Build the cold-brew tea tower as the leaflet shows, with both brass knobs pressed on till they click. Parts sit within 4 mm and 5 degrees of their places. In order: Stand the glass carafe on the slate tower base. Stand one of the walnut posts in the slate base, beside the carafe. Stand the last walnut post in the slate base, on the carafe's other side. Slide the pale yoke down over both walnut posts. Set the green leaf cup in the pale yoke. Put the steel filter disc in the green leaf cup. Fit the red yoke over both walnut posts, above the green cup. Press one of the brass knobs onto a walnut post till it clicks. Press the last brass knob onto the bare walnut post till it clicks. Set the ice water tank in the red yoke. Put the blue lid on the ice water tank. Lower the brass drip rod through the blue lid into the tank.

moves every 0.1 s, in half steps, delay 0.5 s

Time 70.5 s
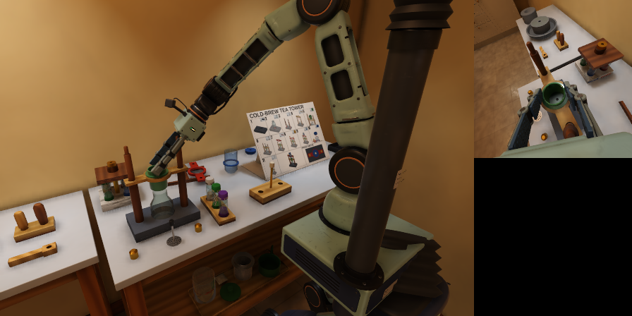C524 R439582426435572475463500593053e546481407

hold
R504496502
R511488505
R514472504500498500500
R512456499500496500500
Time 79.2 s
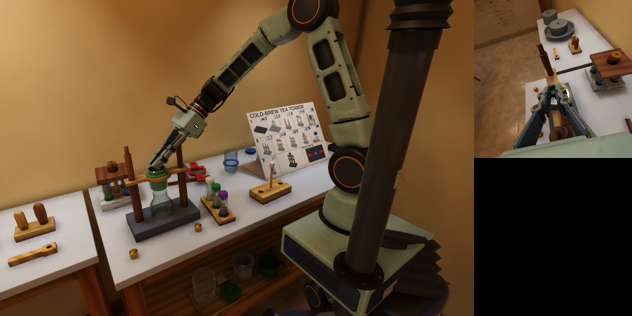C524 R440580426439568459444500583013e543485414

R509486507
R516474514500504500500
R518460520500510498500
R509450523500518498500
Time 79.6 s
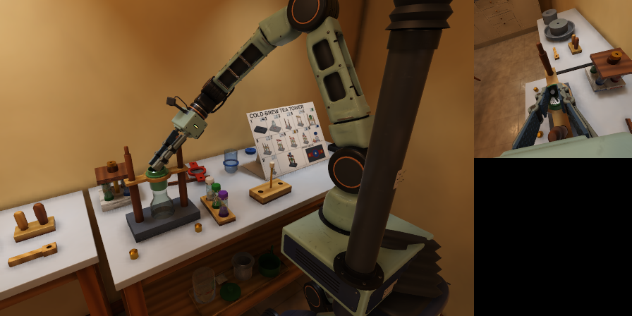C524 R440580426439568459444500583022e543485414

R497448526500528498500
R488454533500534498500
R485460545500536498500
R485478557500538496506
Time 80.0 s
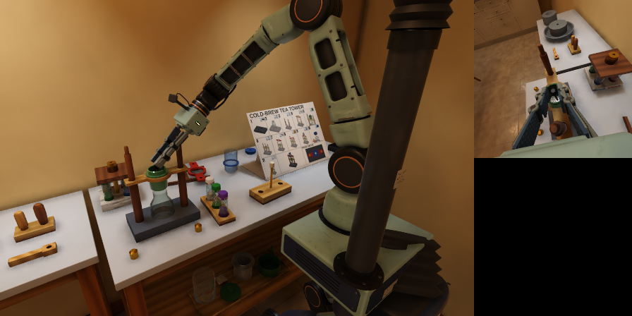C524 R442576428438568460446500584022e547482411

R490498569502540496500
R497516576502538498527
R503532579500538498500
R507544581500538496540
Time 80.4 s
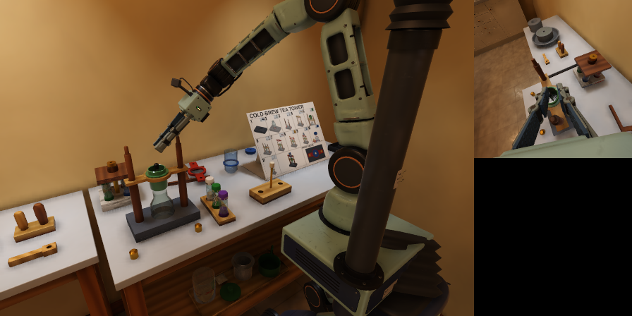C524 R442565435432569474465500594022e552479404

R511550578500538496535
R514554572500540498537
R516556570500540498500
R516558566500538496500
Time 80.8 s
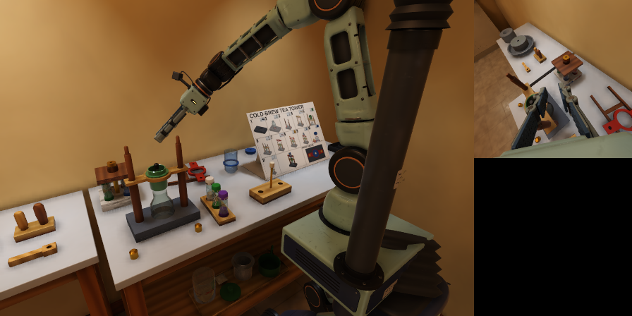C524 R440566450429570494493501600039e551480405

R517556562500538496500
R517554558500538498500
R518554556500538498500
R518554552500538498500
